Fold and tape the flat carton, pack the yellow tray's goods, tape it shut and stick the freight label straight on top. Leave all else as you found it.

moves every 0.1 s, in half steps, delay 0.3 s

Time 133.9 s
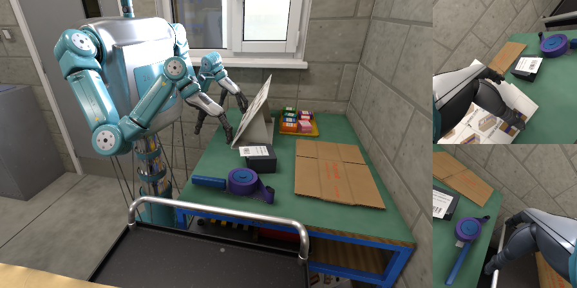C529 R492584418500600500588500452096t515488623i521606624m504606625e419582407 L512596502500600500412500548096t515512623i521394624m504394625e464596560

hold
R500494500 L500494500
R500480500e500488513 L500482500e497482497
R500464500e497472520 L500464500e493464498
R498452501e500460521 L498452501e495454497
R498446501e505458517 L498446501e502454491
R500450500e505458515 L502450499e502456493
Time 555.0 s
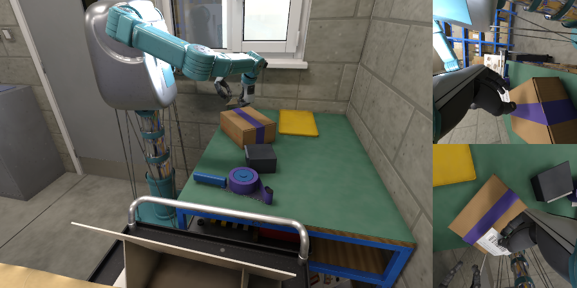C529 R525592523466550580520587454000t514542623i520551624m502551624e483535447 L510599559546577456559510580032t515477624i521430626m504430625e442572627

R499528503500506500500
R499546503500510500500 L500502500
R500556500500510500500 L501502497
R501554495497508499500 L506508490
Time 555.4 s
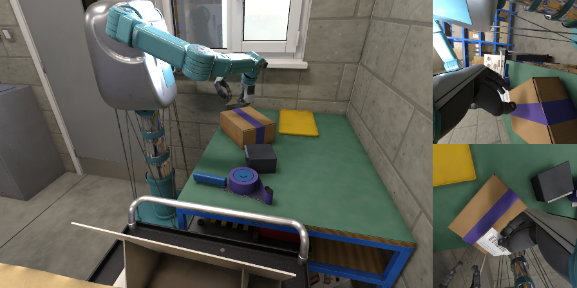C529 R525593523466550580520587454000t514542623i520551624m502551624e483535447 L510599559546577456559510580032t515477624i521430626m504430625e442572627

R503546489494506497500t503532482m504486491 L511512480
R505538485491504496500 L514516473
R505534485491502496500 L515518470
R504526486492500498500m503487492 L512516477
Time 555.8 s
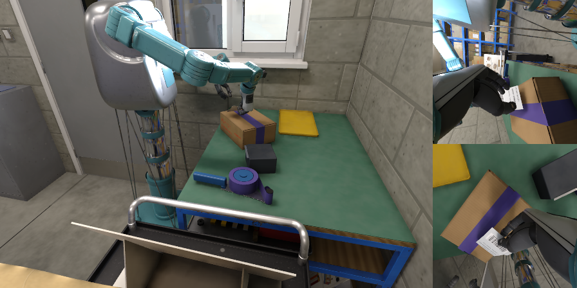C529 R526603523471550581517586452000t514542623i520551624m502551624e481540449 L510599559546577456559510580032t515477624i521430626m504430625e442572626

R503518489495500499500 L509512483
R503510494 L504506491
hold
R500500500
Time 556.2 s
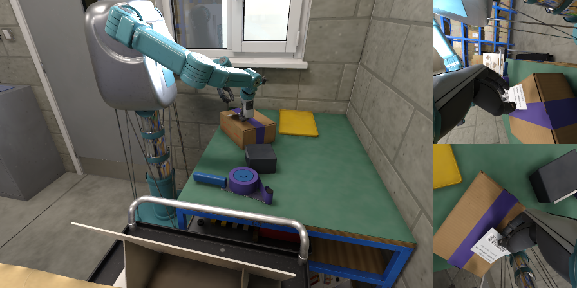C529 R527610520473556579518583447000t514542623i520551624m503551624e481542450 L513603553546577456559510580032t515477624i521430626m504430625e445573622

L501500502500502500500
hold
L500500500
L501500497
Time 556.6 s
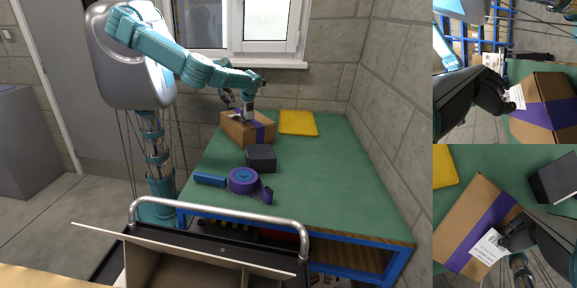C529 R527612519474557578518582446000t514542623i520551624m502551624e481542450 L514604552546577456559510580032t515477624i521430626m504430625e445573621

R501496502499498498500 L504504491
R504494502499496498500 L509506481
R505492501500494500500 L514510469
R505494501501494502500 L516514460
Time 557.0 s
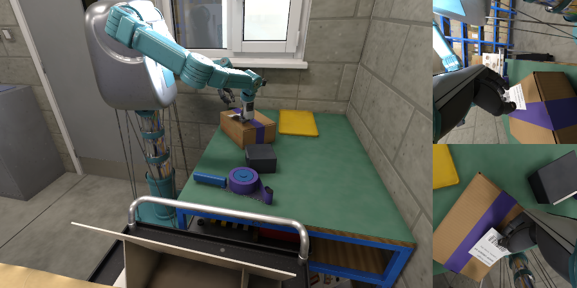C529 R527612519474557578518582446000t514542623i520551624m502551624e481542450 L514604552546577456560510579032t515477624i521430626m504430625e446573621

R504500502 L517514458
R501506502500498500500 L516512460
R500508500 L514510469
R500506500 L508508479
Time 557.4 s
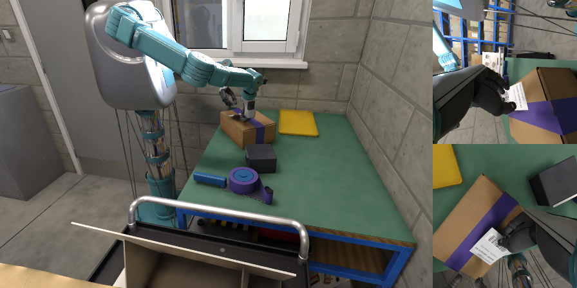C529 R528610520471557577520582447000t514542623i520551624m502551624e482541451 L516606546546577456560510579032t515477624i521430626m504430625e449573616

R500504500 L505504488
hold
hold
Rt502532482m503486491
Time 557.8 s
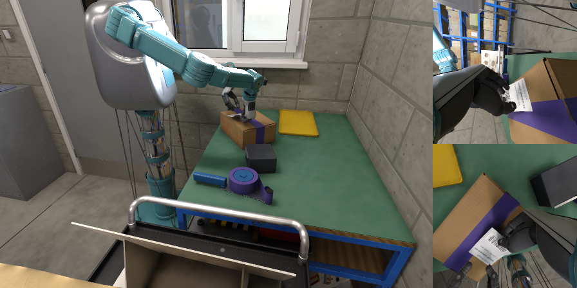C529 R528611520471557577520582447000t514542623i520551624m502551624e482542452 L519608539546577456560510579032t515477624i521430626m504430625e452573610

hold
L500504500
Rm501487492 L501512497
L501520497
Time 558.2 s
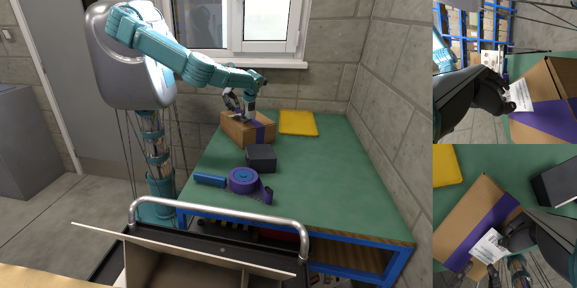C529 R528612520471557577520582447000t514542623i520551624m503551624e482542453 L520608538546577456560510579032t515477624i521430626m504430625e453573610

Rm500488493 L499524498
Rm499489494 L498528501
L500528500
L500524500e503496505
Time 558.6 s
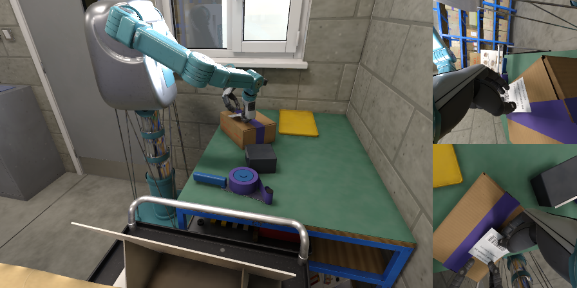C529 R528612520471557577520582447000t514542623i521551624m506551624e482542452 L520610538546577456560510579032t515477624i521430626m504430625e452573609

Rt504532483i499480489m500486492 L500516500e504494511
L499510503t501500501
hold
Rm499488493 L501508502
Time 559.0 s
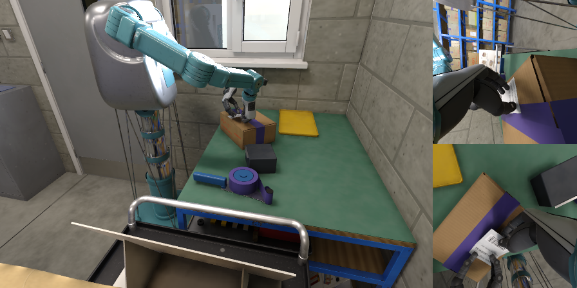C529 R528612520471557577520582447000t513542623i520550624m504552625e482542453 L520616538546577455560510579032t514477624i521430626m504430625e452573609

Lt503501501
Rt503525488i499485492m498491495
Rt501509497i500495498m498496498 Lt504502501
Rt499500500i499501500m499500500
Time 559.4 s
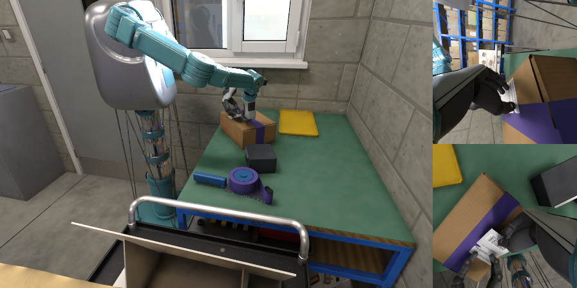C529 R528612520471557577520582447000t513542623i520550624m507551625e482542453 L520616538546577455560510579031t513476624i521429626m504430625e453573610

Rt499499500i499501500m500501500 Lt504503500
Rt499498500i500502500m500502500 Lt505503500
Ri500503500m500502500
Rt500494500i500507500m500506500
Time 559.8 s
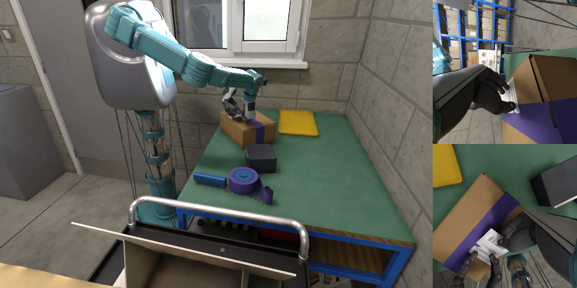C529 R528612520471557577520582447000t514541624i521551624m507552625e482542453 L520616538546577455560510580031t513475625i521429626m504430625e453573610

Rt501491501i500512501m500511500 Lt506503500
Ri500513501m498512500 Lt506503501
Rt501495500i500511500m498509499 Lt506504501i501501499
Rt501498500i500507500m496504500
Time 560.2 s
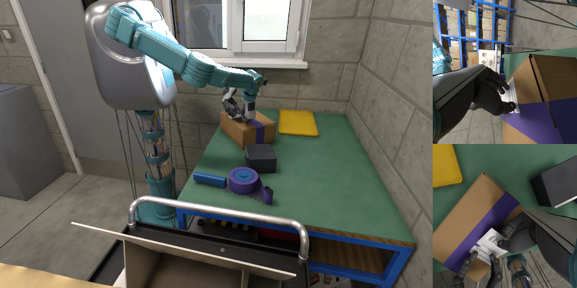C529 R528612520471557577521582447002t513538624i521555624m507556625e482542453 L520616538546576455560510579031t514476624i521429626m504430625e453573610

Ri500502500 Lt506504501
Ri500497500 Lt507504501
Ri500495500m498501500
R498502497498500501500 Lt507505501i500500501
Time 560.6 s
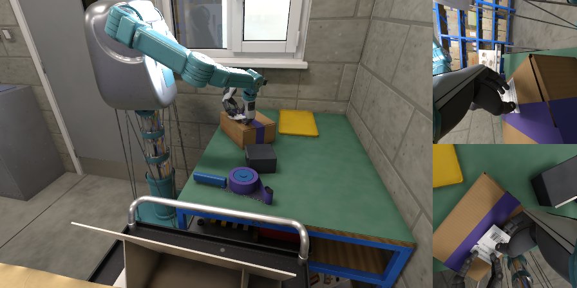C529 R528611520471557577521582447022t514530624i521568625m505566624e482542453 L520616538546576455560510579031t514476624i522430625m504430625e453573610

Rm499500501 Li499500501
R501500497
R501500497i500499501m500499501 Lt507505501i499499500
R502500496 Li500499500
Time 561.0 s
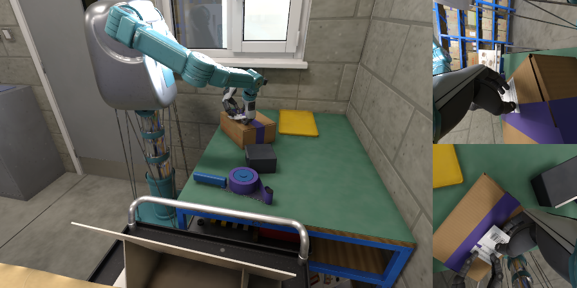C529 R528611520471557577521582447021t515530624i521565625m503566625e482542453 L520616538547576455560510579031t514476624i522430625m504430625e453573610

R504500491m501499500
R507498484m502499500
R512498472
R518496459i500500499
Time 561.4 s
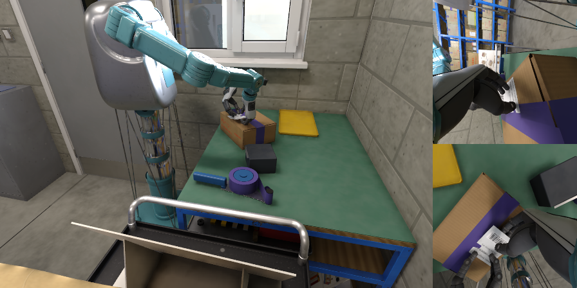C529 R528611519471557576520582446020t515530624i521564626m502566626e482541453 L520616538547576455560510579031t515476624i521430625m504430625e453573610

R519490454 Lt508505501
R520486451
R524478442 L499510503
R527472435
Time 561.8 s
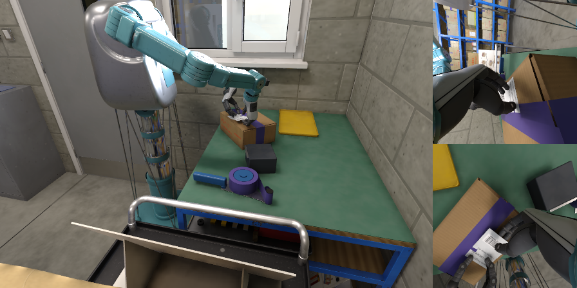C529 R530611515470557576520582446019t515530624i521563626m504565626e481541451 L520616538547576455560510579032t515477624i521430625m504430625e453573610

R524474442 L499502503
R517480458 L500494500
R514474469 L503486494t507504501
R512464470 L507484484
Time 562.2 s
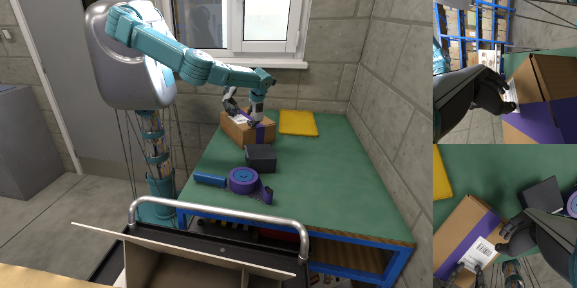C529 R534607502471557576521582446020t515530624i521564625m504565626e481538446 L520616538547576455560510579032t515477624i521430625m504430625e453573610

R513454467 L509492476t498499500
R511454468 L511504475t494496499
R508470479 L507516484t494496499
R505488492 L503522494t496497499
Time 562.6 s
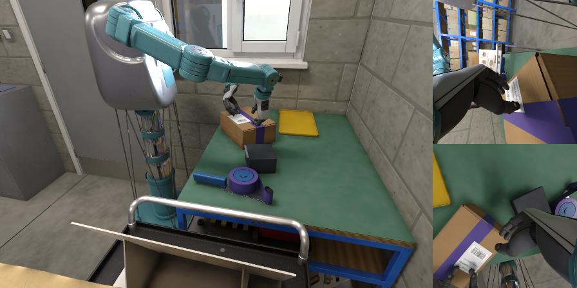C529 R538601494471557576520582446020t515530624i521564625m504565626e481534443 L520614536546577456560510579036t522481625i521430625m504430625e454572609

L500518500
hold
L500500500
L501490497
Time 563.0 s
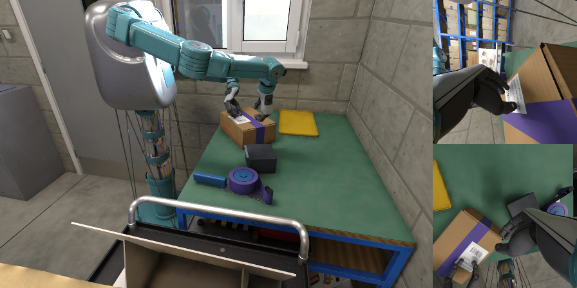C529 R539594490471557576520582446020t515530624i521564625m504565626e481531440 L522616533546577455560510579032t515477624i521430625m504430625e456572605

L505484485t502500500
L511484475
L511498475
L508514482
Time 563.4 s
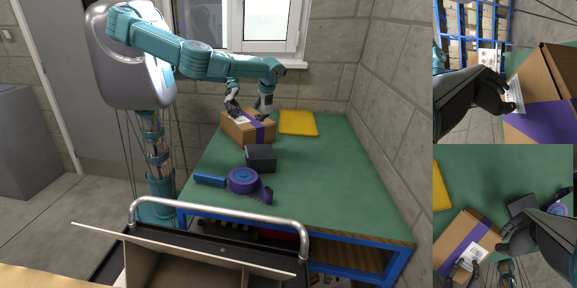C529 R540594490471557576520582446020t515530624i521564625m504565626e481531441 L522615533546577456560510579032t515477624i521429625m504430625e456572605

L504520491
L502516496
L500508500
L500502500t501501501
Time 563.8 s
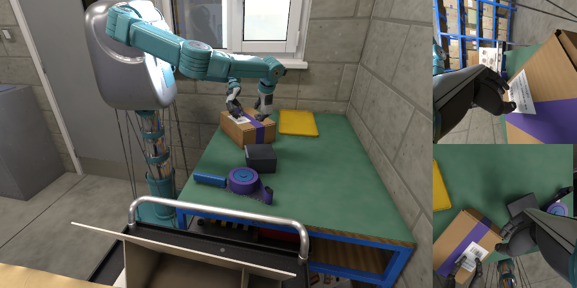C529 R540594490471557576520582446020t515530624i521564625m504565626e481531441 L524615528546577456560510579032t515476624i521429625m504430625e458571602

L502492496t502501501
R500500500 L504482491
L508484479
L512496470
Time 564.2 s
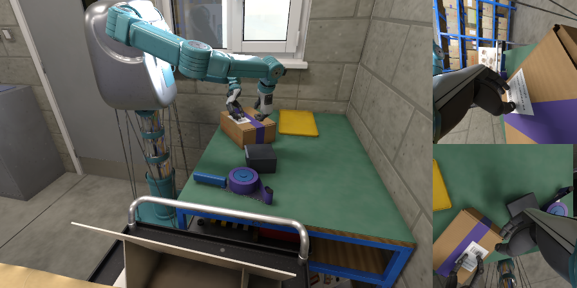C529 R539594490471557576520582446020t515530624i521564625m504565626e481531441 L524616527546577455560510579031t514476624i521430625m504430625e459571601

L509512476
L504522491t499500500
L500518500
L500510500
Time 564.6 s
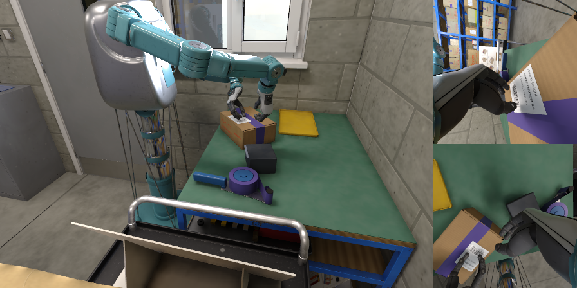C529 R539594490471557576520582446020t515530624i521564625m504565626e481531441 L526614523546577456560510579032t516477625i521430625m504430625e461569598

L500508500t502501500
Lt503501500
hold
hold
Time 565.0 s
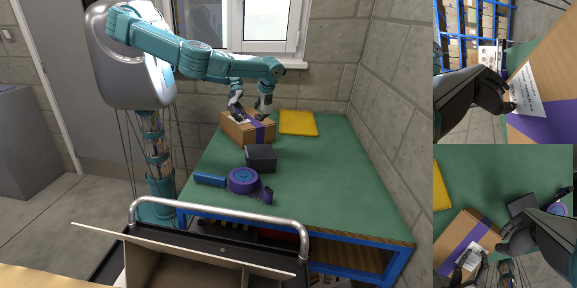C529 R539594490471557576520582446020t515530624i521564625m504565626e481531441 L526616522546577455560510579031t513476624i521430625m504430625e461569596

Rt500494500i500506500m500505500 L499498503t504507500i501494500m500494500
Rt500489500i500511500m500511500 L499486503t504514500i501487500m500488500
Rt500484500i500516500m500515500 L497466506t504519500i500485500m500487501
Rt501485500i500515500m500515500 L495448515t500511500i500491500m500491500
L486438531t498503500i500497500
L482434548t498498500e488500563
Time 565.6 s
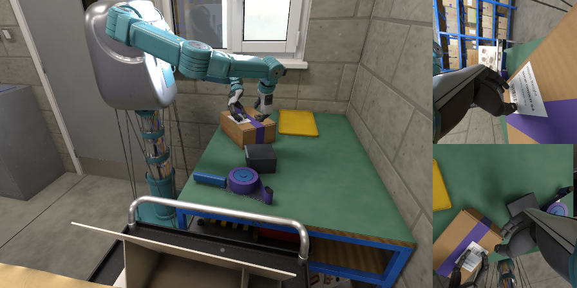C529 R539594490471557576520582446030t515525624i521569625m504569626e481531441 L526615522546577456560510579043t516482624i522424625m504425625e461569596

Rt500498500 L476434558500500500500e487498573
L474436559
L479450547
L486466531
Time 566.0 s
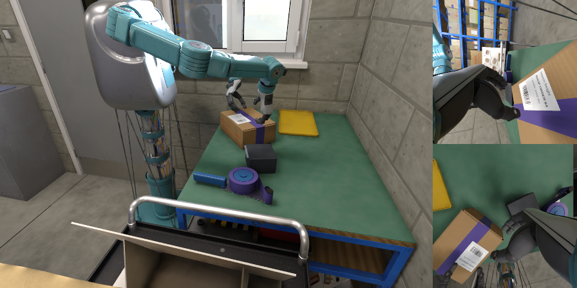C529 R539594490471557576520582446058t515510624i521584625m504584626e481531441 L524603528546577456560510580062t516492624i522415625m504416625e460569605

L493484516
L499494505
hold
hold
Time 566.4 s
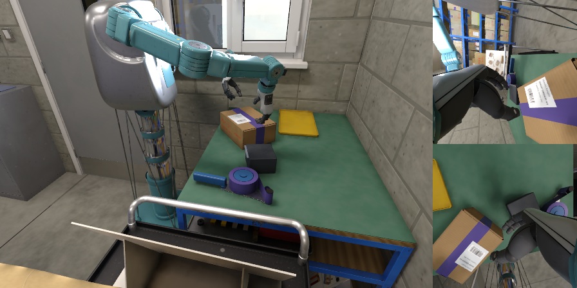C529 R539594490471557576520582446060t515509625i521584625m504584626e481531440 L519592539546577456560510580061t515491624i522415625m504416625e457568616

R500502500500498496500t500502500i500498500m500498500 L501492495498494501500t500497500i500503500m500502500
R501502502499494491500t500505500i500497500m500498499 L503480489498488501500t500496500i499502500m500501500
R504504502497488488500t500502500i500498500m500498500 L505464481498480504500t500491500i499505500m500503500
R505506501497484483500t500506500i500496500m500498500 L508450474496472505500t500498500i500502500m500501500
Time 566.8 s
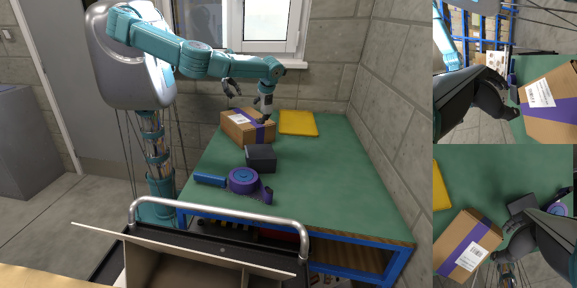C529 R539594490471557576521582446059t515509625i521584625m504584626e481531440 L519591539546577456559510580061t515491624i522415625m504416625e457568617

R505506504497482479500t500499500i500500501m500499500 L512442472494466506500t500501500i500501500m500501500
R504508502497482476500i500501500 L512442472495464508500i500499500
R505508504497482476500 L513444474497464506500i500499500
R505508504496482477500m500501500 L514450476497462506500
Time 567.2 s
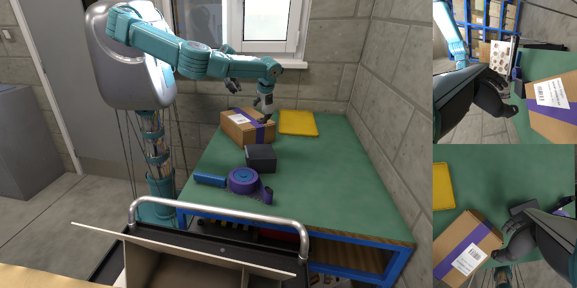C529 R540595490470562573534578448052t515514625i521580625m504582625e480531439 L521583535551577462545513588052t515485624i521419625m504418625e457569615

R505508504496482477500 L515458482497462506500e509498476
R505506504497482476500 L519464489496464505500e515490486
R505506504497482476500 L522472494496464505500e518488494
R505508504496482477500 L525480499496462505500e519488496
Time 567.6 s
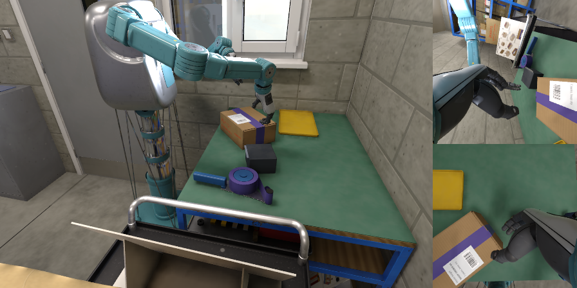C529 R541597491472569567554569452055t515512625i521582625m504582625e478532436 L524572530556579475518517597055t515488624i521418625m504418625e459569610

R505508504496482477500 L525484504497462506500e518486494
R505508504497482476500 L526486505497464506500e518484494
R505508504497480476500 L526490505499464505500e518484492
R505508504496482477500 L526492505499464505500e520484491
